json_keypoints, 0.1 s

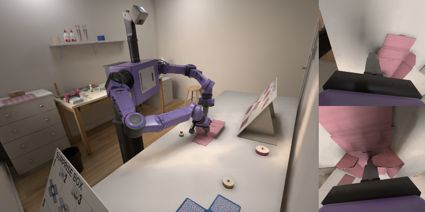R 523 -27 20, 26 50 -82, -95 27 -14, 0. L 482 113 52, -4 -17 -98, 96 -26 0, 0. Camera 666 -903 552, -43 82 -37, 90 43 -9
{"right": {"points": [491.7, -87.7, 119.1, 532.7, -29.9, 21.8, 513.6, -24.5, 19.0]}, "left": {"points": [487.3, 132.8, 170.0, 491.7, 110.1, 51.9, 472.4, 115.4, 51.8]}}

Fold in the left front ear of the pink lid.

{"right": {"points": [493.2, -88.2, 112.3, 534.0, -31.7, 14.1, 514.5, -26.2, 11.3]}, "left": {"points": [480.8, 136.5, 148.0, 485.7, 113.8, 29.9, 466.1, 118.7, 29.9]}}
